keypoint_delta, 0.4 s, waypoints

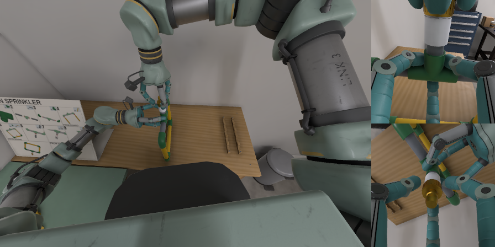R -93 314 340, -1 100 -4, -45 3 89, 39, tips 0 -28 147, 23 14 146, -24 14 146. L -94 401 341, 100 3 5, 6 -56 -83, 29, tips 0 22 146, 20 -8 146, -20 -12 145. Base. Head -7 53. Camera 603, 0 80 60, 100 0 0

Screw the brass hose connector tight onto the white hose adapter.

R499500500497501508506500491t500505500i496497500m504498500 L500500500499510512501493488t499466479i459519467m540525466 B500500500 E500500
